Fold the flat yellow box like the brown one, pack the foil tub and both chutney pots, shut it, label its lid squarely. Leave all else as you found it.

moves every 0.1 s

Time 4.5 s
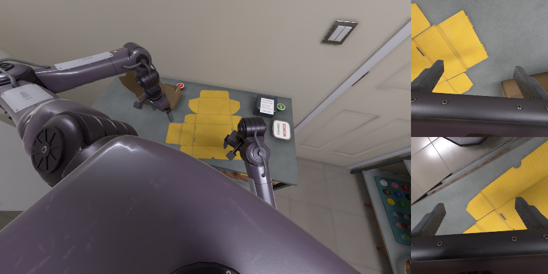C561 R536648307500600500419500559110e549625223 L447644359500600500419500559110e396559310 E536561

R500499499 L500499498
hold
Re508499503
Re513499504
R501500498e512499504
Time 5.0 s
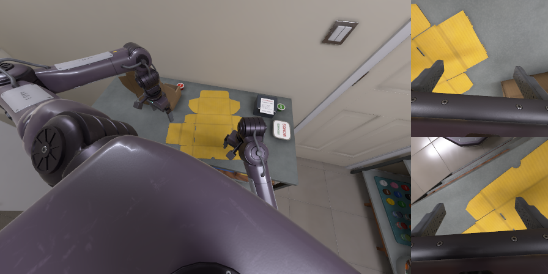C561 R536648307500600500419500559110e552625224 L447644359500600500419500559110e396559310 E536561

Re507499504
hold
L500499499
hold
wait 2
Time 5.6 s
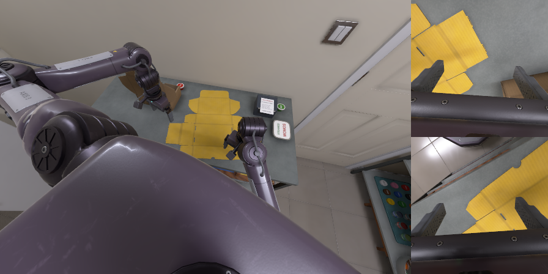C561 R536648307500600500419500559110e553624224 L447644359500600500419500559110e396559310 E536561

B500498505
B501492515
B502485529
B503479543
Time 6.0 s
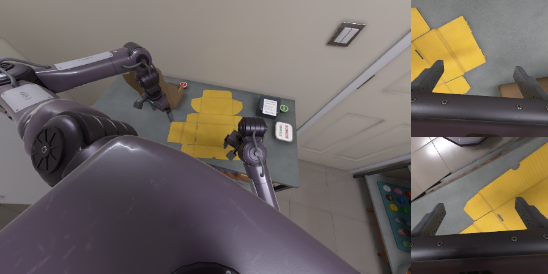C561 R537648306500600500419500559110e554624223 L447645358500600499419500559110e396559309 E536561

B504473554
B505469563
B506466569
B506465572
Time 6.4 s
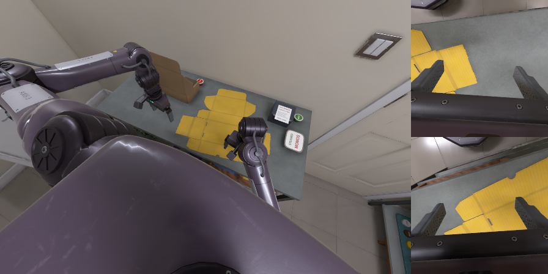C561 R536648307500600500419500559110e554624224 L447644359500600500419500559110e396559310 E536561

B506464573
B506465571
B506467566
B505471559
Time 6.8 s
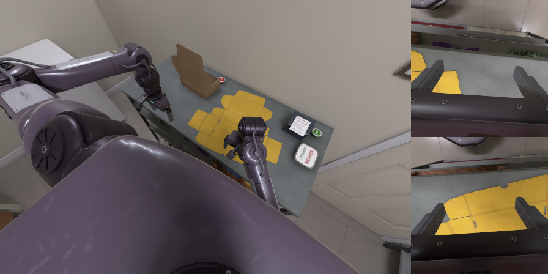C561 R536648307500600500419500559110e553624225 L447644359500600500419500559110e396559310 E536561

B504476549
B502482537
B501489524
B501496510
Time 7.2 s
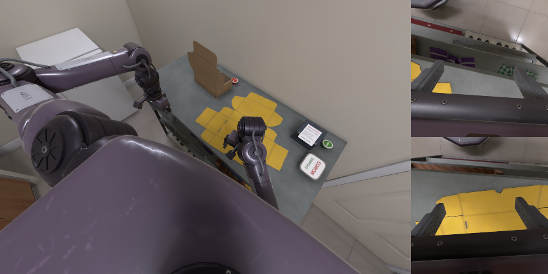C561 R536648307500600500419500559110e553624225 L446644359500600500419500559110e395559310 E536561

hold
hold
hold
hold
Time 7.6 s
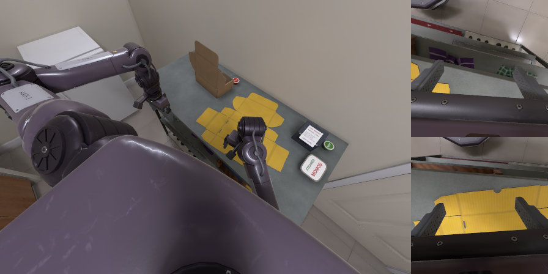C561 R536648307500600500419500559110e554624224 L447645359500600500419500559110e396559309 E536561

hold
hold
hold
hold
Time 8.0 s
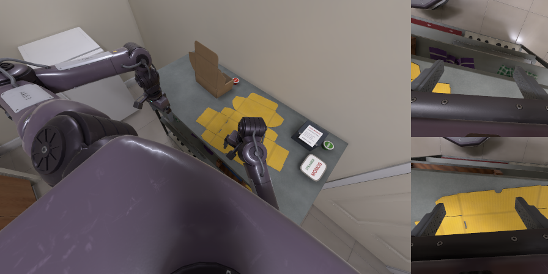C561 R536648307500600500419500559110e553624224 L447644359500600500419500559110e395559310 E536561

hold
E499500
E484497
E455492
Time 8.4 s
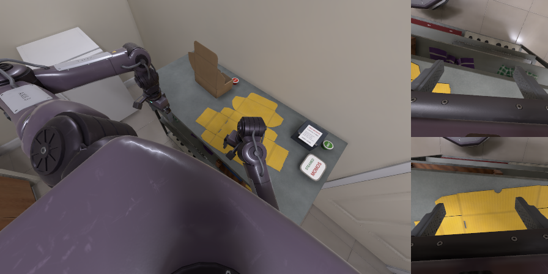C561 R535648307500600500418500558110e554624225 L445644358500600500419500558110e394559308 E536561

E421487
E396483
E387481
E399483
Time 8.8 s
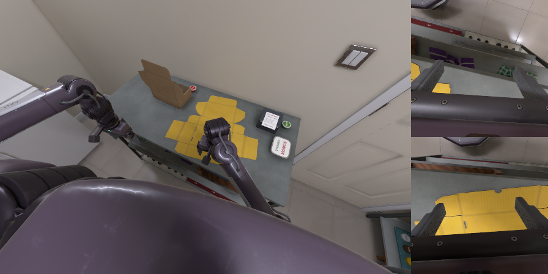C557 R505649314500600500403500523110e553625245 L402645327500600500403500523110e374560261 E513557

E429488
hold
hold
hold
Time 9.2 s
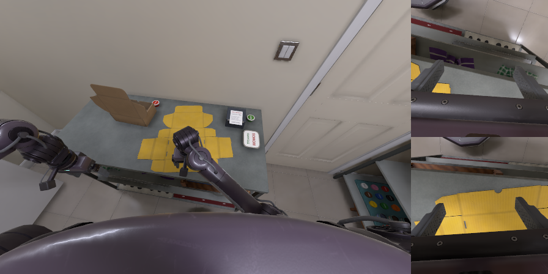C555 R485649312500600500400500499110e549626256 L383646300500600500400500499110e371561230 E499555

hold
hold
hold
R502500501501500500460 L504499499501500500460
R506501513504500500460 L520502500506498497460e503513488
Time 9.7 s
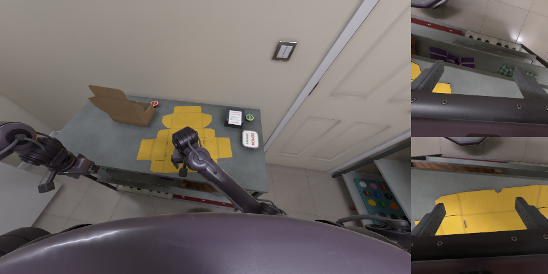C555 R485650313500600501400500498110e549626257 L384646299501600501400501498110e372561229 E499555

R510502526508500500460 L537506502511496493460e507527476
R511503531509499501500 L545507508514495491500
R512503531510499501500 L544506514514495491500
R512503532510500500460 L538505523514495491460e506517490
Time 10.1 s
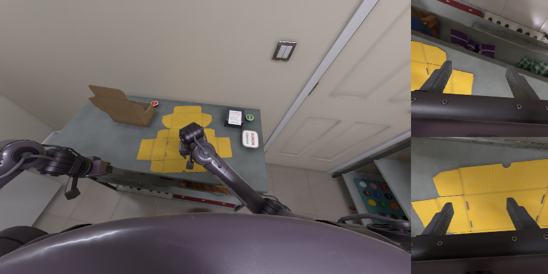C555 R490651327500599515400500497076e552626260 L402650304512597522401514492078e374571220 E499555

R511503533510500500472 L533504532515495491470e506519497
R510503533510500501500 L527503539515495491500
R511502532510499501500 L523502541514495491500
R511502531509499500500 L520501542514495491500
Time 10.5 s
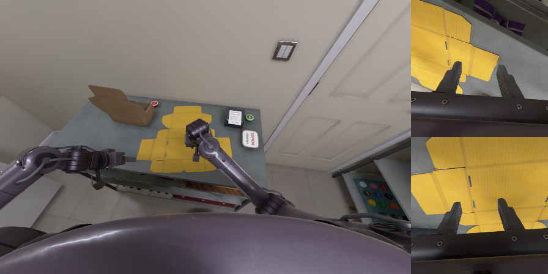C555 R494653341499596529400500496055e556625263 L413651321522588543405529489055e376576221 E499555

R512502531509500500500 L518500542515495491500
R511502531510500501500 L517500543515495491500
R511502530510500501500 L517500543514495492500
R511502530510500500500 L515501541
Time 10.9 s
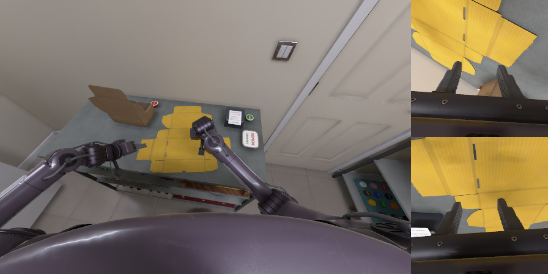C555 R498654356498591542400500497055e558623266 L421652340529574560410543489055e377584227 E499555

R511502531509499500500 L514503538502499501500
R511503529504499501500 L513504537497501507500e522538540
R510503527500500502500 L513505535493504510500e530540549
R510504526496500503500 L514505535491505511500e530528559
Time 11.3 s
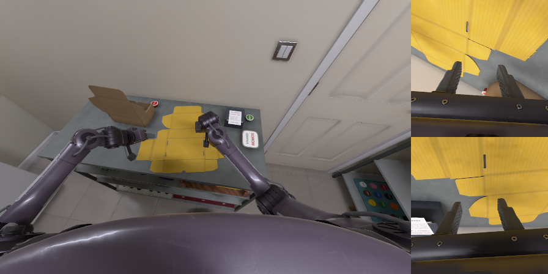C555 R503656369497589545400499496055e556622269 L426655357523581555406533490055e386599244 E499555

R511508524493500503500 L513507536490505512500
R511514521492500503500 L510510536489505513500
R511519518492499503500 L507513536489505513500
R512523514495499502500 L500520530491504511500
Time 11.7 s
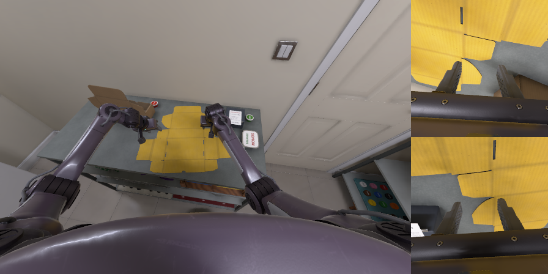C555 R507663378492594534400494496055e547618274 L430661372510591539401514494055e399602270 E499555

R511525511498500501500 L492529522494503509500
R508517505 L490524510497502505500
R503505500 L494509502
hold
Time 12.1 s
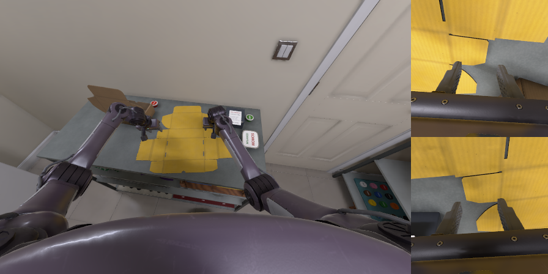C555 R509669380492594533400493496055e546617276 L427669377506594534400507496055e405600278 E499555

hold
hold
hold
R502499500
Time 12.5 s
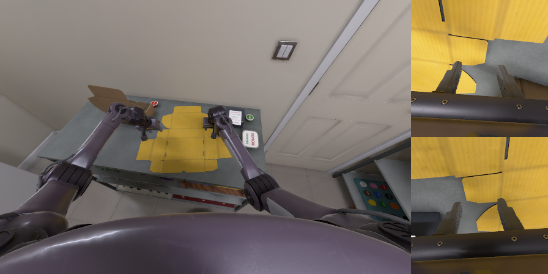C555 R509669380492594534400493496055e546617276 L427669377505594535400507496055e405600278 E499555

R503499499 L503498499
hold
hold
hold
hold
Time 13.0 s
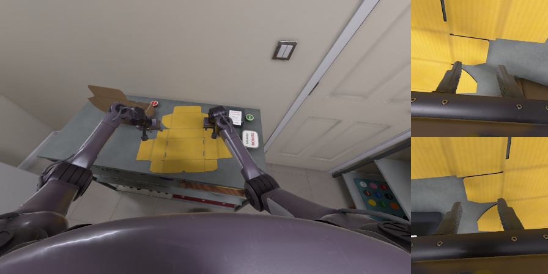C555 R510669380492594534400493496055e546617276 L427669377505594535400507496055e405600278 E499555

Re504497505
R501498499e510496508
Re514494511
Re514493513
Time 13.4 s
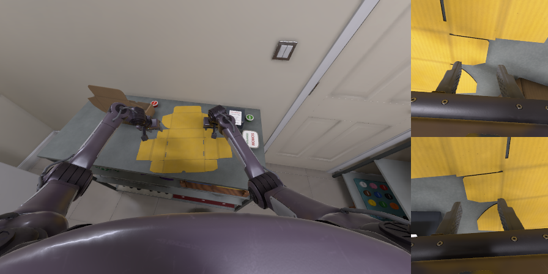C555 R510669380492594534400493496055e551616278 L427669377506594535400507496055e405600278 E499555

Re513491514
Re513490515
Re512488517
Re512486518
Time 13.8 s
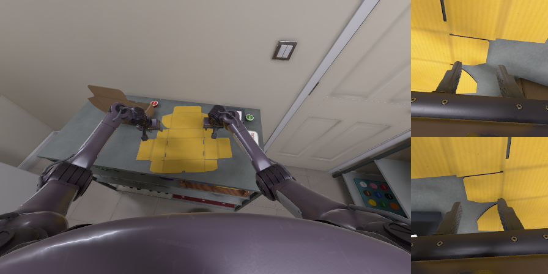C555 R510669380492594534400494496055e557613284 L427669377506594535400507496055e405600278 E499555

R501499499e512483519
Re511481519
Re510480519
Re509479519
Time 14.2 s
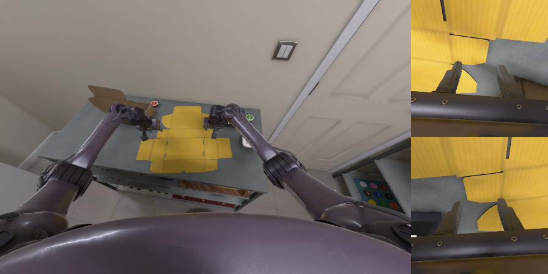C555 R510669380492594534400493496055e562606291 L427669377505594535400507496055e405600278 E499555

Re508477519
Re506476518
Re505476517
Re502481513
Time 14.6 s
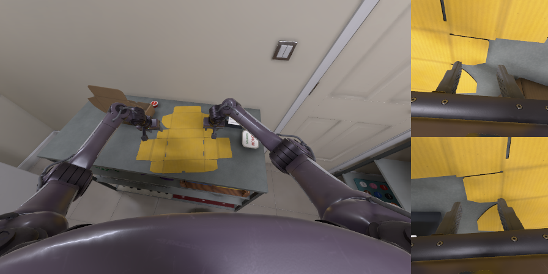C555 R510669380492594534400493496055e566597298 L427669377505594535400507496055e405600278 E499555

hold
hold
hold
R502515500 L506515502
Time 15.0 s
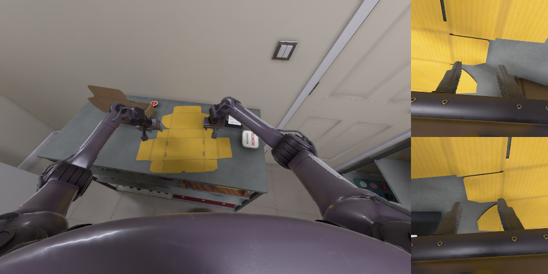C555 R510669380492594534400493496055e567595300 L427669377505594535400507496055e405600278 E499555

R504529502500501500500 L510530504500501501500
R503527501 L507527503
R501515500 L503515501500500500500
R497505498 L504506498
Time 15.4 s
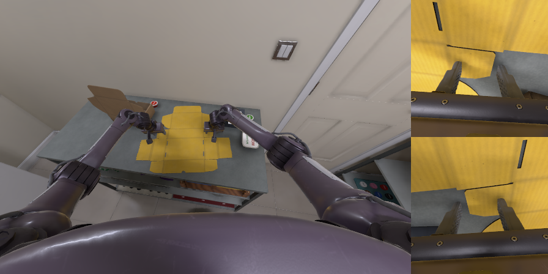C555 R510679381493594533400493497056e563596298 L429679378505594534400507497055e409602280 E499555

R495500497 L508501497
R493501497 L510501498
R493501498 L510501498
hold
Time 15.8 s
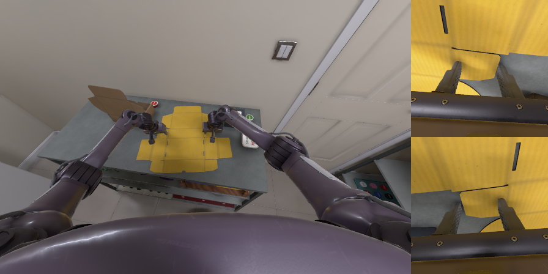C555 R509680382494594534400494497057e561596299 L431680379504594535400506496056e410603281 E499555

R496500498
R496498498 L505498499
R496495498 L505495499
R495490498 L505491499
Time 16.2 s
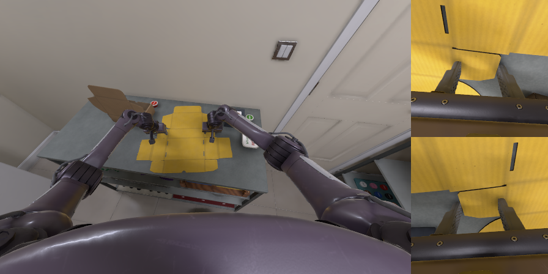C555 R509679381494594534400495497057e561596299 L432679378504594534400506496056e410603280 E499555

R494486498 L506487498
R493483498 L508484498
R491482498 L511483499
R488482498 L514482499
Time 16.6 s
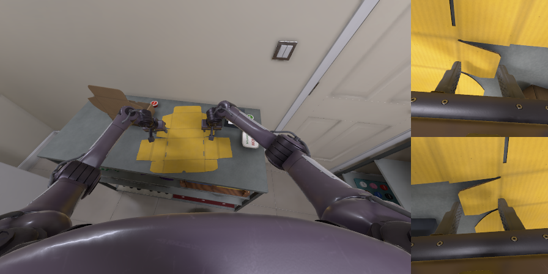C555 R507673381494594534400495497057e562595300 L433673379504594534400505496057e409602280 E499555

R488483498500499503500 L514483499500501497500
R500487498500499510500 L502488499500501491500
R514494499500500517500e533506492 L487495499501500484500
R523505499500500519500 L479504498501500481500
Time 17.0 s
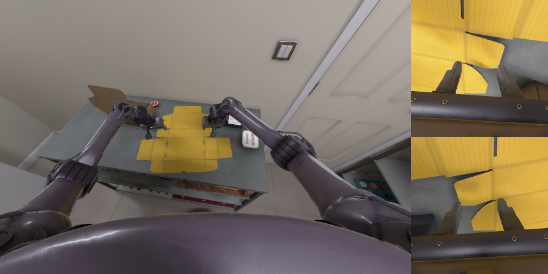C555 R508669381482593533402482497055e569596298 L432668379515593535402517496055e408601280 E499555

R521512499500500519500 L482512497501500481500
R512515499499500519500 L490515498501500481500
R502514499500500518500 L499514499501500483500
R493509498500500511500 L509508499500500490500
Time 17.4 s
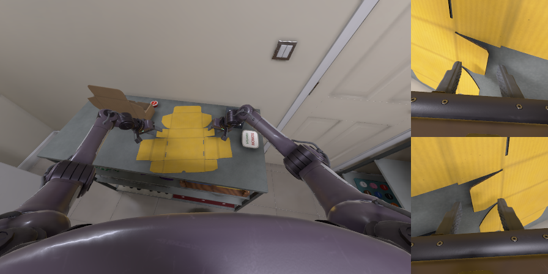C555 R513674381457584533410456497055e577601293 L427675378540584536410544497055e407600281 E499555

R488503498 L514502499500500497500
R485499499 L517500498
R488499499 L513499498500500500500
R491497498 L510497499
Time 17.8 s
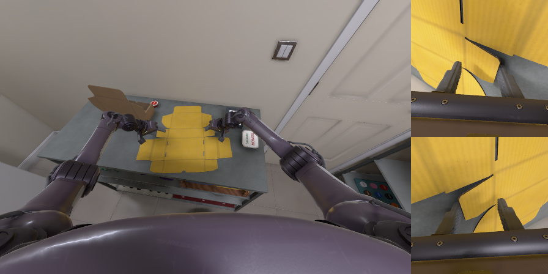C555 R508675381455583533411454497056e574601293 L432675379542583536412546497056e409601281 E499555

R493493498 L509493499
R493488498 L509487499
R491482498 L511483498
R487480498 L515480498
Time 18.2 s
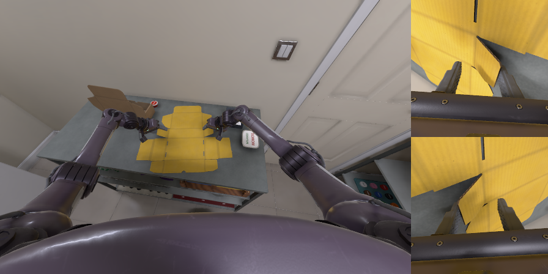C555 R504671381455583533412453497056e574601293 L436671378543583535412547497055e409602280 E499555

R484481498500500501489 L517480499500500500490
R487487498 L515486500
R491494499500500500479 L512494499500500500480
R487497498 L515498499
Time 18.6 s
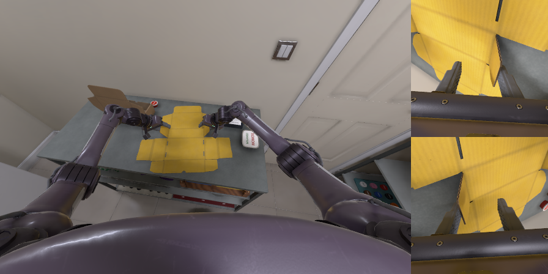C555 R498666381455583533412453497054e571600295 L442666379543583535412547497055e409603279 E499555

R480498498 L521499499
R476502498 L526502499
R476506498 L525506499
R480510498 L522510499
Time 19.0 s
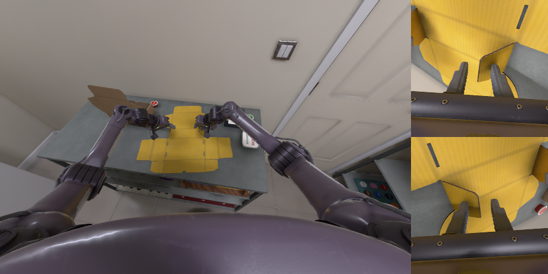C555 R488667380455583532412453497035e564600296 L451667379543583535412547497035e413605280 E499555

R484513498 L519513499
R488514498 L514514499
R493514498 L509514499
R497511498 L505511499
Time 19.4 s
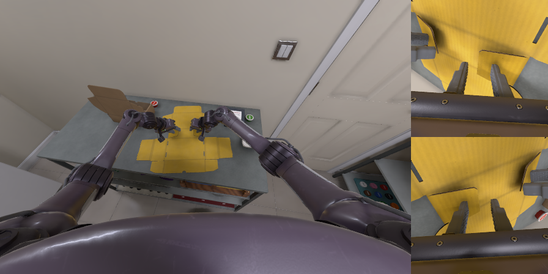C555 R483673380455583532412453497035e557600296 L457673379543583535412547497035e417607280 E499555

R499508498 L503508498
hold
R502500498 L501500498
R507487498500500498500e507495504 L495488498500500502500
